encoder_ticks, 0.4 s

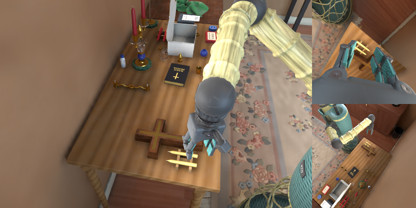R joints 121 15 89 106 118 93 -31, 554 141 233, 5 -8 -100, 86 51 0, 52. Torso joints 422. Camera 539 538 818, 24 -65 -73, -94 -34 -1
3420,2220,3059,3249,3387,3109,1700,52,422

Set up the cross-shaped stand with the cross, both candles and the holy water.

3428,2240,3013,3248,3395,3107,1863,52,422
